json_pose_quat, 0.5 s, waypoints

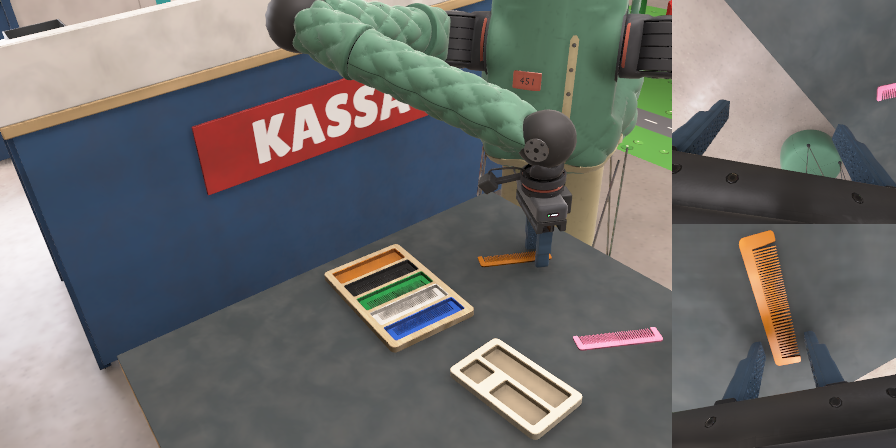R 692 69 12, 0 0 -100, -89 -45 0, 42. L 808 427 133, 0 0 -100, 0 -100 0, 110. Camera 1636 174 685, -75 -38 -54, -39 92 -10
{"right": {"position": [0.692, 0.069, 0.012], "rotation": [0.000, 0.851, -0.525, 0.000], "gripper": 0.042}, "left": {"position": [0.808, 0.427, 0.133], "rotation": [0.000, 1.000, 0.000, -0.001], "gripper": 0.110}}

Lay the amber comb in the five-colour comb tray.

{"right": {"position": [0.692, 0.069, 0.009], "rotation": [0.001, 0.850, -0.527, 0.000], "gripper": 0.021}, "left": {"position": [0.809, 0.427, 0.132]}}
